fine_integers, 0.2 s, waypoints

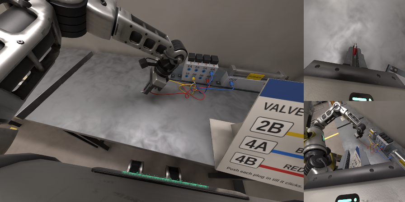R 255 -335 402, 30 83 -47, 94 -34 0, 28. L 433 82 52, -7 50 -86, 99 15 0, 11. Base. Head 8 53. Camera 113 10 405, 59 8 -80, 14 -99 0
25512,-33493,40208,-18634,-13083,-11266,2812,43269,8203,5189,-17604,-20498,-4774,1122,0,0,0,1418,9306

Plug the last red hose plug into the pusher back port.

25547,-33485,40204,-18637,-13083,-11264,2812,45285,9130,9004,-19275,-19471,-4876,0,-3,-3,-3,1415,9300
